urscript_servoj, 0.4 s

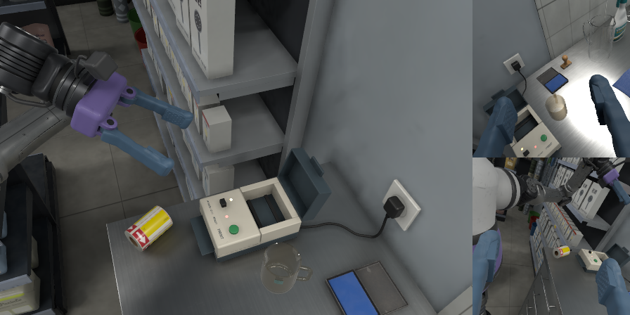R joints 53 23 -19 105 -50 88 -43, 371 -80 367, -48 87 -9, 86 49 12, 100. L joints 46 84 11 130 -107 97 46, 393 444 432, 87 20 -46, 23 -97 3, 77. Torso joints 279. Camera 613 142 814, -25 61 -75, 91 41 3
servoj([0.9291, 0.3937, -0.3310, 1.8259, -0.8654, 1.5290, -0.7499]) # right
rq_move(0) # right
servoj([0.8044, 1.4591, 0.1926, 2.2768, -1.8659, 1.6952, 0.8050]) # left
rq_move(58) # left
set_torso([0.279])

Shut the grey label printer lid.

servoj([0.9273, 0.3927, -0.3322, 1.8233, -0.8662, 1.5304, -0.7531]) # right
servoj([0.8615, 1.4397, -0.0792, 2.0625, -1.9996, 1.7427, 0.8177]) # left
set_torso([0.280])
